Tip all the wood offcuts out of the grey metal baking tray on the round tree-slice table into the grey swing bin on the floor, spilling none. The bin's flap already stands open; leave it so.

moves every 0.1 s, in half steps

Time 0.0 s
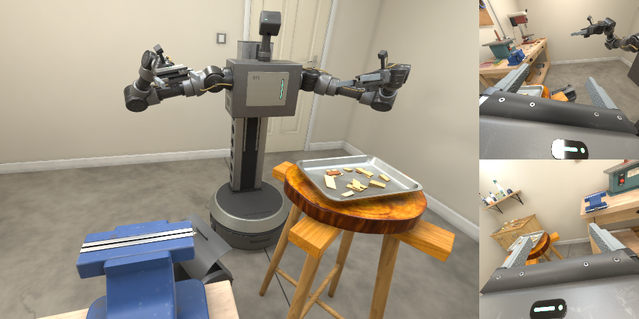C527 R454540460552507415415515450110e380577542 L599536482406507466470534589110e681566558

hold
R500496500 L500496500
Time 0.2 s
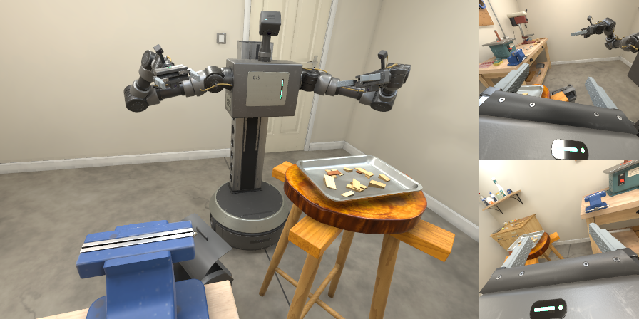C527 R454540460552507415415515450110e380577542 L599536482406507466470534589110e681566558

R500486500e500486500 L500486500e500486500
R500470500e500472500 L500472500e500472500
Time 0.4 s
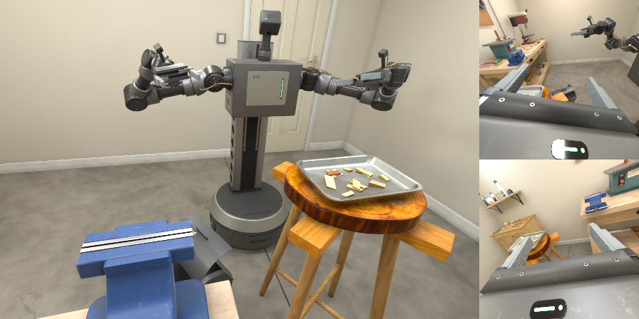C527 R454539460552507415415515450110e380576542 L599535482406507466470534589110e681565558

R500458502e500458500 L500458502e500458500
R500448502e498448498 L500448502e500452498
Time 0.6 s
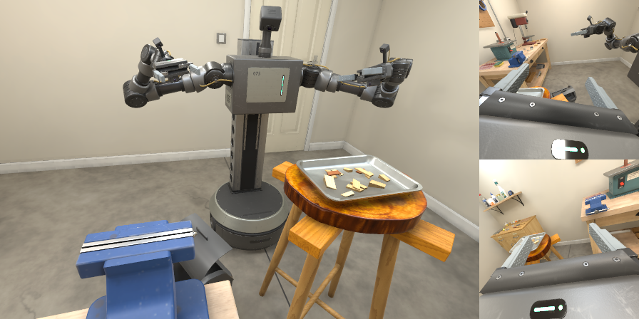C527 R454534460552507415415515450110e380571542 L599531482406507466470534589110e681561558

R500448500e498448496 L500446500e500452496
R500456500e500456498 L500456500e500458498
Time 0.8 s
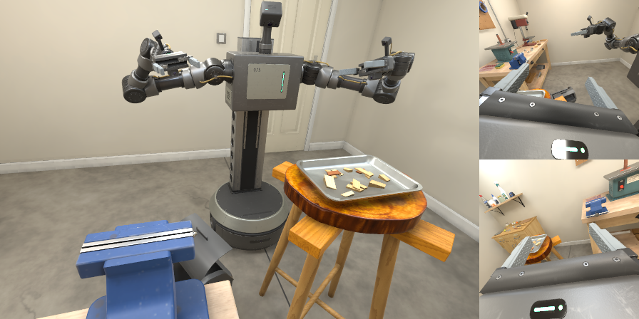C527 R454528460552507415415515450110e380566542 L599524482406507466470534589110e681556557

R500460500e500460500 L500460500e500460500
R500462500e500462502 L500462500e500462502
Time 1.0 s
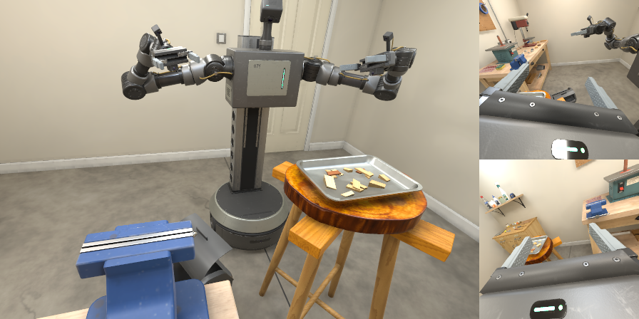C527 R454525460552507415415515450110e380562542 L599521482406507466470534589110e681552557

R500460500e500460500 L500460500e500460500
R500462500e500462500 L500462500e500462500
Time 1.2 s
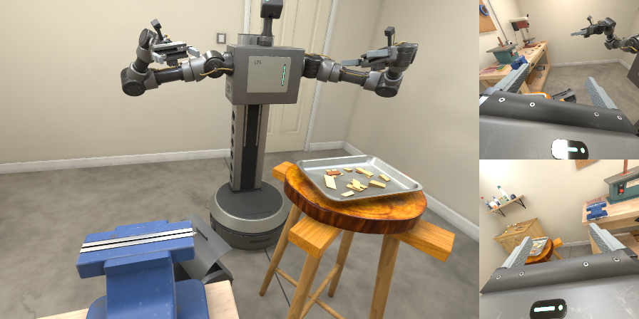C527 R454519460552507415415515450110e380558542 L599516482406507466470534589110e681548557

R500460500e500460500 L500460500e500460500
R500460500e500460500 L500460500e500460500
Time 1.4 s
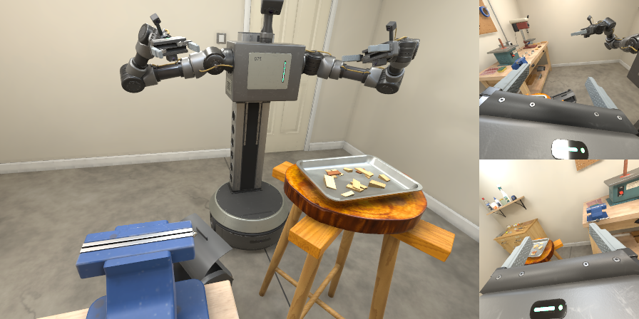C527 R454517460552507415415515450110e380554542 L599513482406507466470534589110e681544557

R500462500e500462500 L500460502e500460500
R500462500e500464500 L500462502e500464500
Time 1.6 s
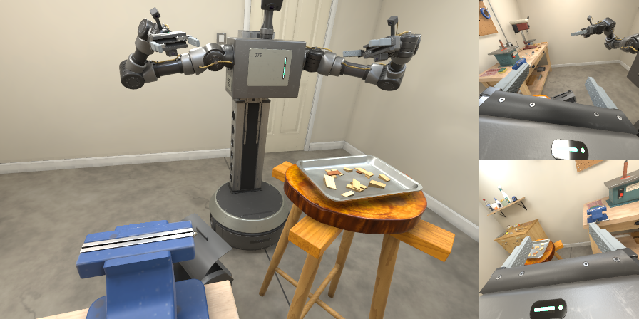C527 R454513460552507415415515450110e380550542 L599509482406507466470534589110e681540557

R500460500e500462500 L500462500e500462500
R500462500e502464502 L500464500e500460502
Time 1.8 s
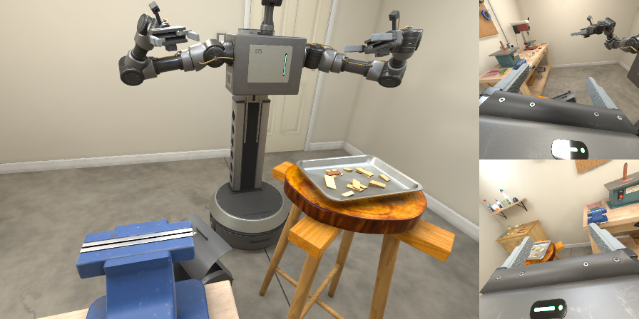C527 R454507460552507415415515450110e380546542 L599504482406507466470534589110e681536557

R500472500e502472506 L500472500e502464504
R500486502 L500484500
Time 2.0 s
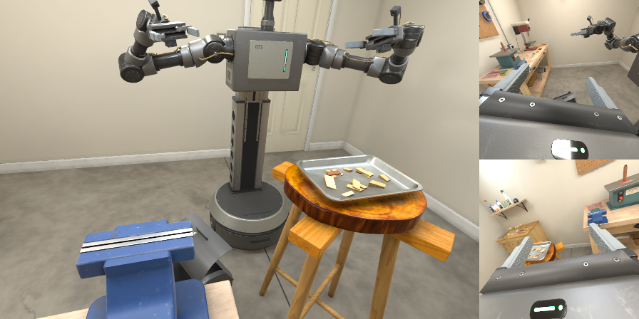C527 R454505460552507415415515450110e380542542 L599501482406507466470534589110e681532558

hold
hold
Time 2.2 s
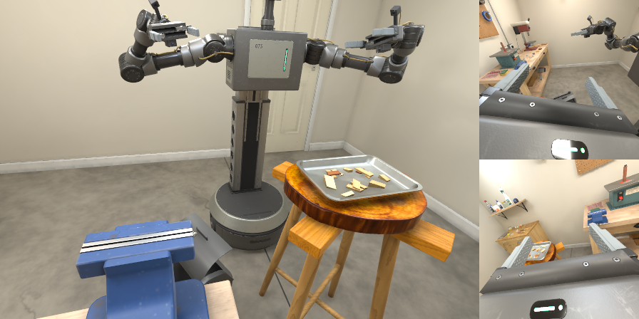C527 R454505460552507415415515450110e380542542 L599501482406507466470534589110e682532558

hold
hold
hold
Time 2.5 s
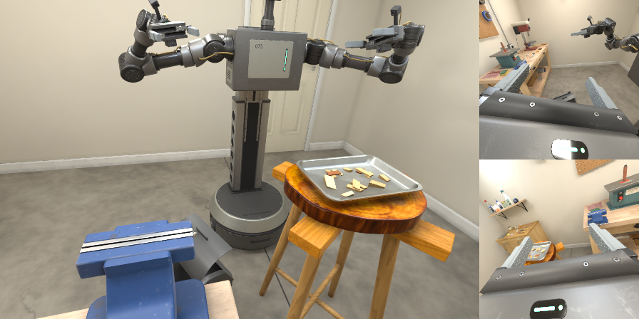C527 R454505460552507415415515450110e380542542 L599501482406507466470534589110e681532558

R494512498500498498494
R486532493500494496488
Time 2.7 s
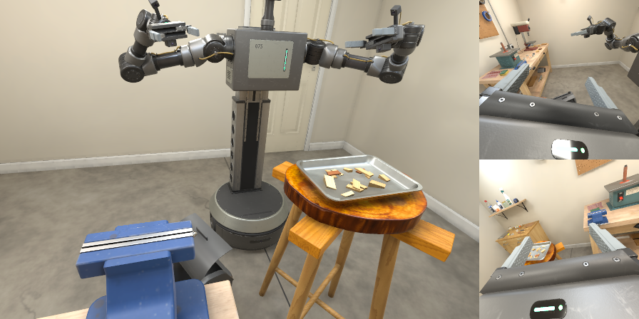C527 R453506460552507415415515449110e380543543 L599501482406507466470534589110e681532558

R483558487500490494500 L500500500
R489578481502488492484
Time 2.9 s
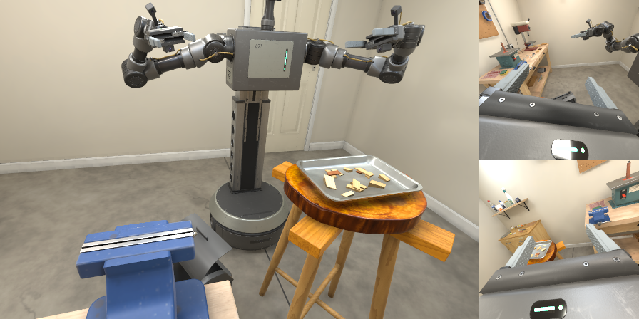C527 R452511458555506417417517447098e382551545 L599501482406507466470534589110e681532558

R507590472504488490500
R530590465504490490494
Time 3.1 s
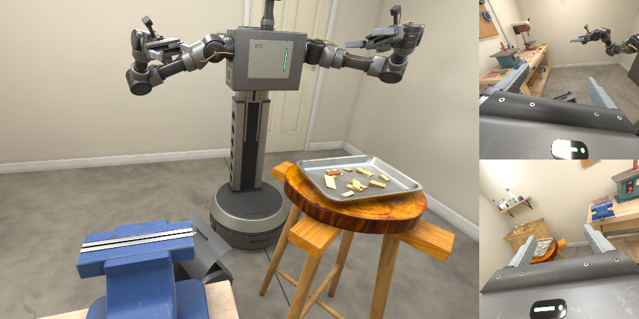C527 R451518457558505419419519444092e385560547 L599501482406507466470534589110e682532558

R554586461506492492500
R570578457510492494494
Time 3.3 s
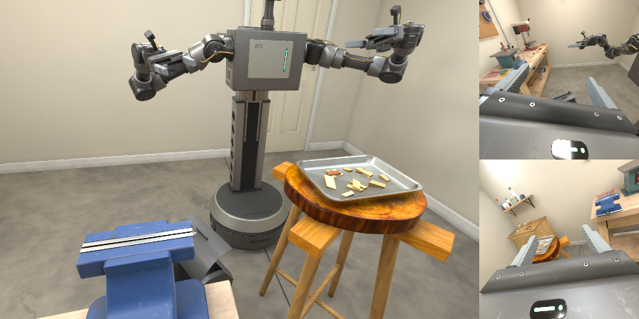C527 R457529452561505421423524441086e388565546 L599501482406507466470534589110e682532558

R582568458512494497500
R588562458512498499494
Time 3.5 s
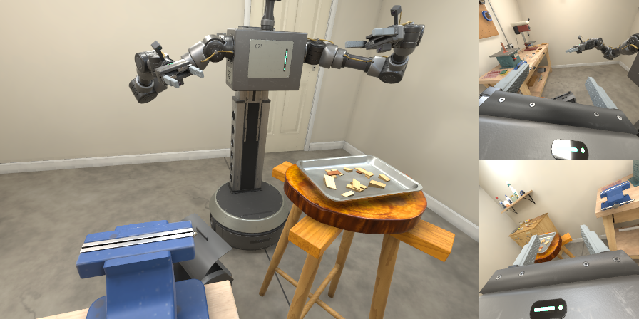C527 R465536447564507423425527440080e390567542 L599501482406507466470534589110e682532558

R594558459512500501500e538518426
R596554459514500501493e550524416
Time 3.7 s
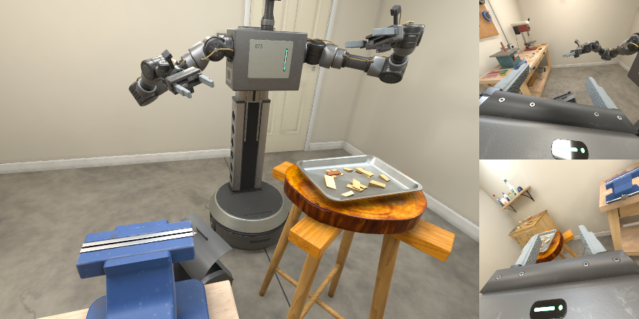C527 R474543443564510424425530441074e394569534 L599501482406507466470534589110e682532558

R598550459514500503500e562526411
R600548459516500505494e573526409
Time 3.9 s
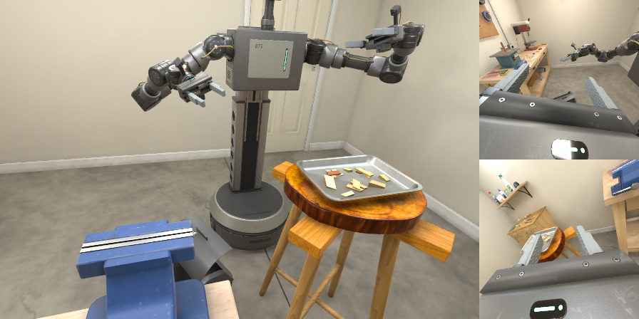C527 R484548439564515424425532443067e400572525 L599501482406507466470534589110e682532558

R600544459516500505500e581524410
R602542461518502505494e589520410
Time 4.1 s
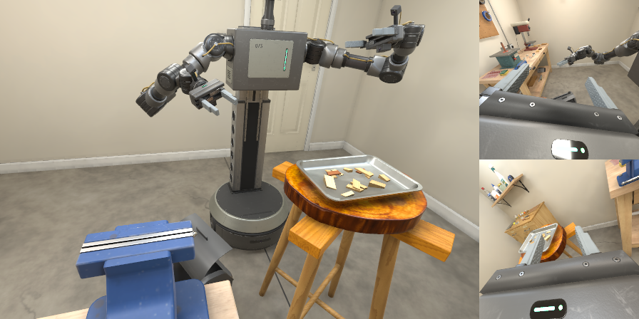C527 R495553434564520425424534445061e408574516 L599501482406507466470534589110e682531558

R602542461518502507500e592512414
R600540461520502509494e598504417
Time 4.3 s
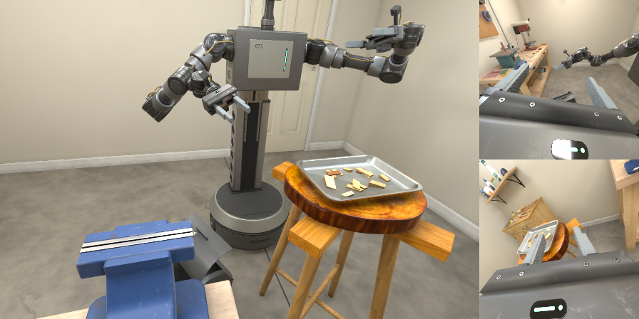C527 R505557430563526426423536447055e418576508 L599501482406507466470534589110e682532558

R600542461521504511500
R600542461523504511494
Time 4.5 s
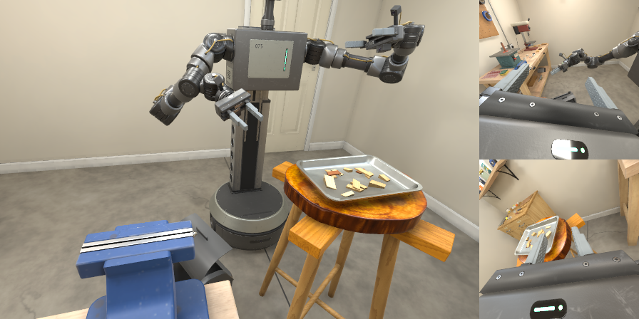C527 R513561427562531428422537449049e428577500 L599501482406507466470534589110e682532558

R600542461525504513500
R598542461527504515494
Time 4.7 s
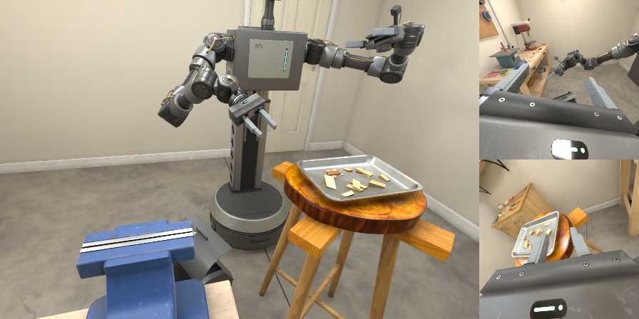C527 R524565423559539430420538453043e439575492 L599501482406507466470534589110e682532558

R594542463529506519500
R586544464531506520500
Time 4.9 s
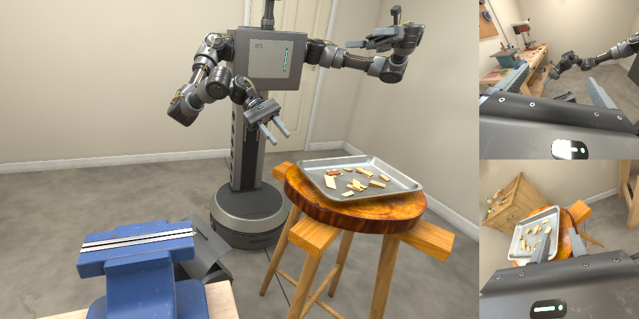C527 R534570419556549433417537458037e451570485 L599501482406507466470534589110e682532558

R574542468533506522500
R561542473533506522500
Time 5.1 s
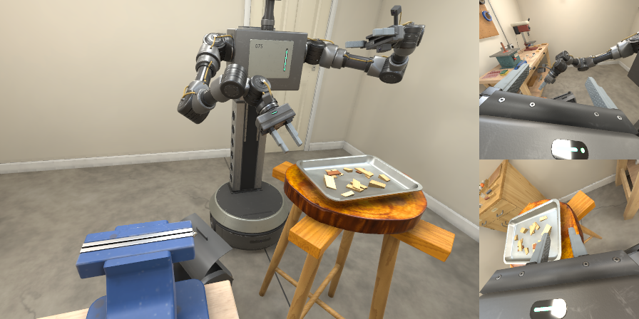C527 R542574415551560438414536464037e462564480 L599501482406507466470534589110e682532558

R547536480531506524500
R531532485529504521500
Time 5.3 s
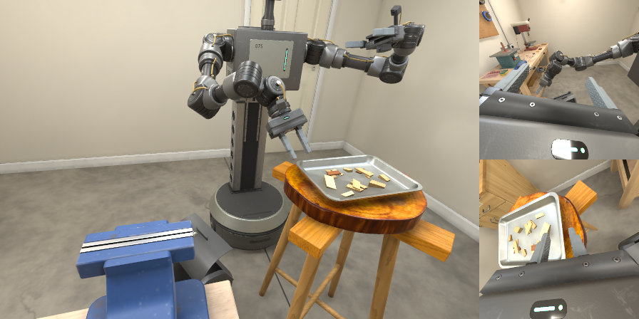C527 R550580412543573447410532471037e472557476 L599501482406507466470534589110e682532558

R518520491523502517500
R508514494515502511500
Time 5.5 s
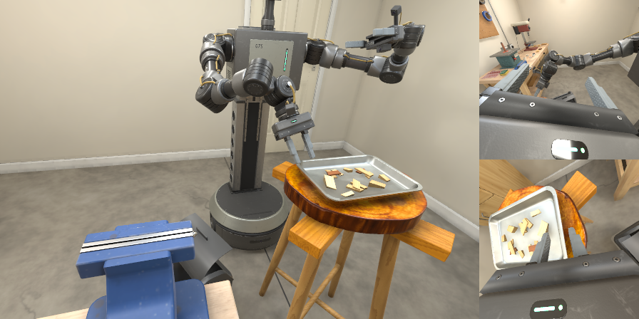C527 R551582411539579452408529473037e479551474 L599501482406507466470534589110e682532558

R502506498508502506500
hold
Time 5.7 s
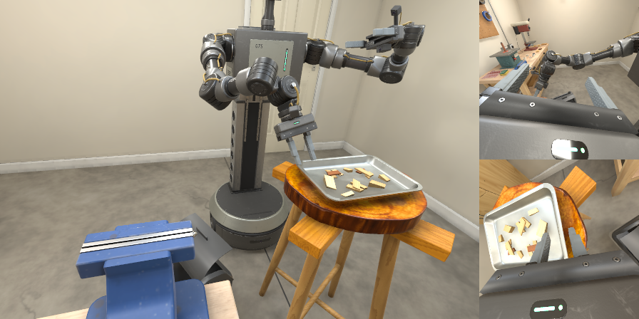C527 R552583411535582456407527475037e481549473 L599501482406507466470534589110e682532558

hold
hold
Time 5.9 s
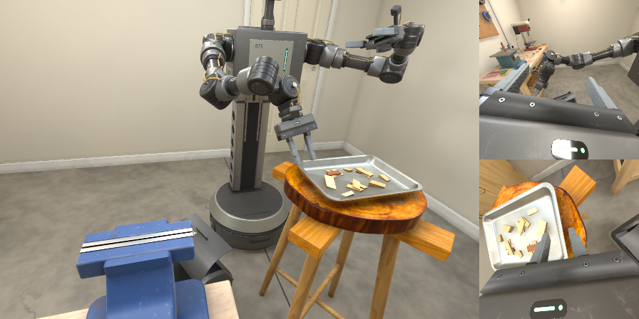C527 R552583411535583456407526475037e482549473 L599501482406507466470534589110e682532558

R511522485
R522546469500500498494
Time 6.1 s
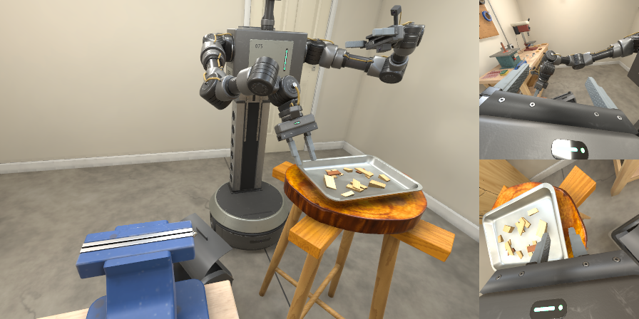C527 R553584410535583456407527476037e482549473 L599501482406507466470534589110e682532558

R526560465
R524556467498500498485
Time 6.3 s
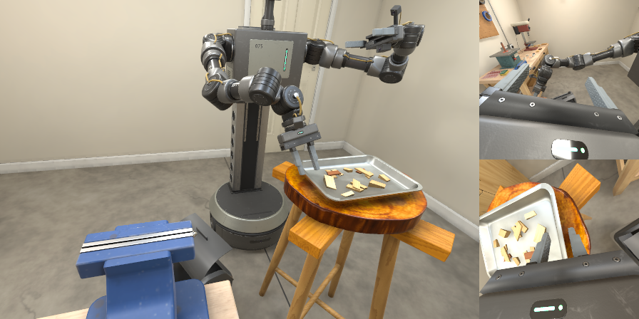C527 R556590406535583456407527476031e484549474 L599501482406507466470534589110e682532558

R519544475498500500500
R513532483
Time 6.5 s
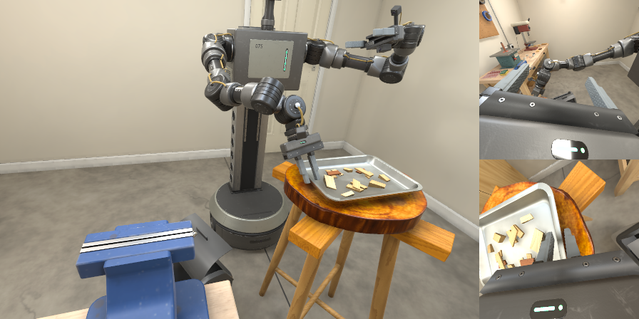C527 R557595404535583456407527476022e486550474 L599501482406507466470534589110e682532558

R510516491
R506510494
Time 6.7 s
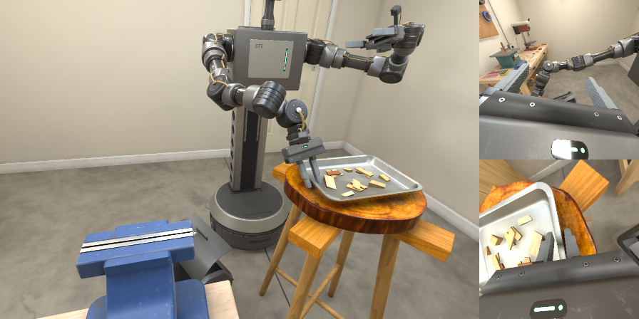C527 R559598402535583456407527475022e488550475 L599501482406507466470534589110e682532558

R502504498
hold
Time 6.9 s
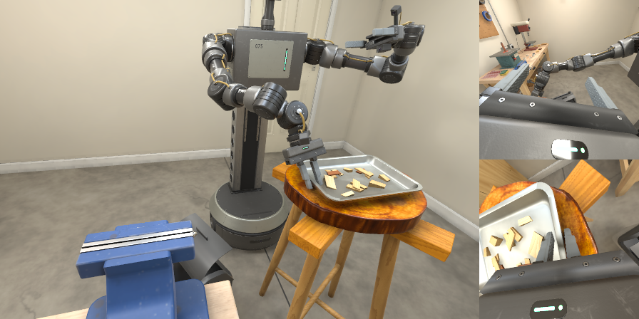C527 R559598402535582456407527475022e488550475 L599501482406507466470534589110e682532558

hold
R498500500500500500479
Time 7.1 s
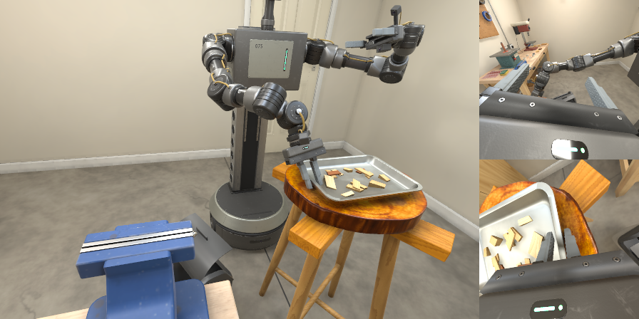C527 R559598402535582456407527475021e488550475 L599501482406507466470534589110e682532558

hold
hold
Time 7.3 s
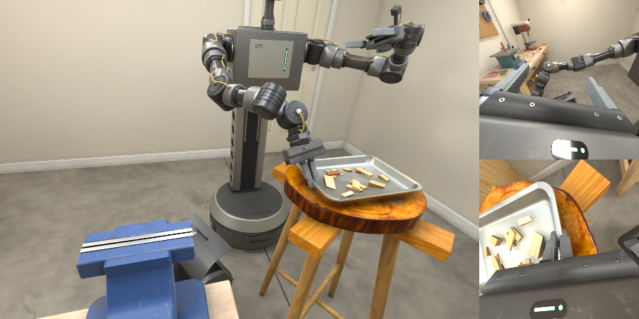C527 R559598402536582456407527475006e488550475 L599501482406507466470534589110e682532558

R500500500
hold
R500492500
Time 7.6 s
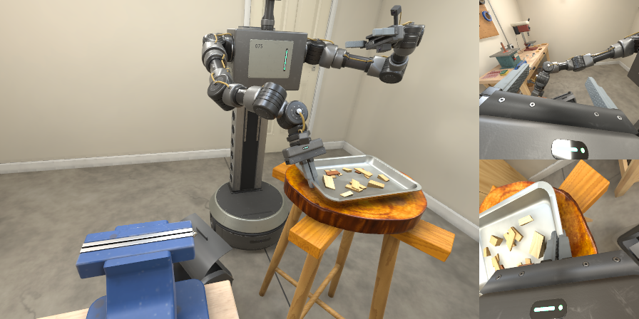C527 R559598402535582456407526475003e488550475 L599501482406507466470534589110e682532558

R500484500
R500468500
